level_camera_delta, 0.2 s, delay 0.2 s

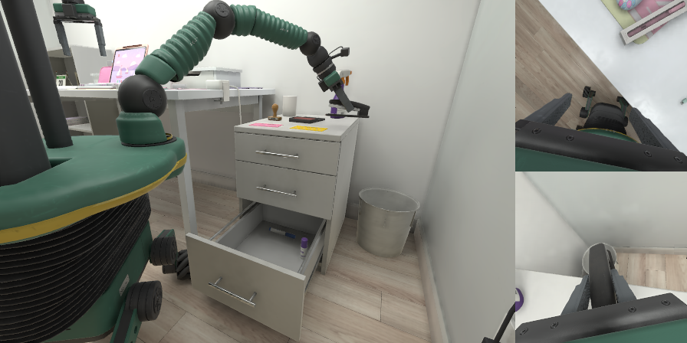R 338 67 891, 62 78 7, -11 18 -98, 38. L -626 -123 933, 0 100 0, 99 0 12, 110. Base. Camera 747, 0 34 94, 100 0 0

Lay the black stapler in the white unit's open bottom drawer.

R495502393491506506462 L500500500 B500500500
